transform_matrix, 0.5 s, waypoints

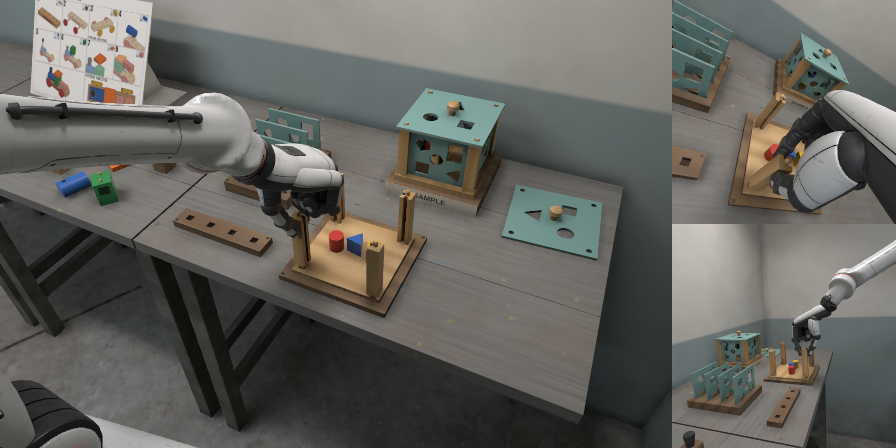R 532 -125 129, 6 1 -100, 88 -48 5, 2, tips 18 49 175, 27 84 178, 9 62 95, -14 58 85, -28 52 83. Base. Camera -77 -391 711, 71 23 -67, 28 -96 -3
matrix: 0.475 0.878 0.058 0.532 0.879 -0.477 0.011 -0.125 0.038 0.046 -0.998 0.129; gripper: 0.002; thumb: 0.018 0.049 0.175; index: 0.027 0.084 0.178; middle: 0.009 0.062 0.095; ring: -0.014 0.058 0.085; little: -0.028 0.052 0.083
base: 0.000 0.000 0.000

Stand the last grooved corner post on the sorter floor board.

matrix: 0.480 0.875 0.059 0.532 0.876 -0.482 0.015 -0.124 0.041 0.044 -0.998 0.129; gripper: 0.000; thumb: 0.026 0.082 0.162; index: 0.028 0.051 0.163; middle: 0.009 0.062 0.096; little: -0.026 0.052 0.083
